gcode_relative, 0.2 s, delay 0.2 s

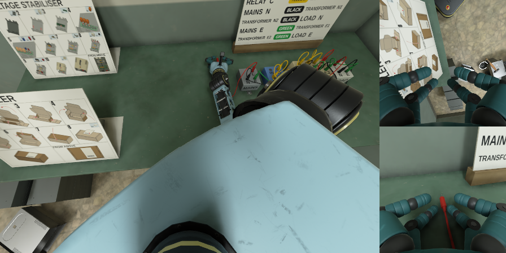R 471 -550 28, 66 -70 -28, -72 -69 1, 33, tips 19 -24 109, 19 24 109, -19 15 132, -19 -16 131. L 460 332 325, 0 0 -100, -67 74 0, 32, tips 19 24 109, 19 -24 109, -19 -17 131, -19 17 131. Base. Head -40 68. Camera 98 -35 595, 29 -25 -93, -64 -76 0

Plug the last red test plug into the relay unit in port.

T1 G91 G1 X-0.2 Y-0.6 Z-0.7 A0.0 B0.0 C0.0 S32.5
T2 G91 G1 X-0.4 Y-0.9 Z0.4 A0.0 B0.0 C0.0 S31.9
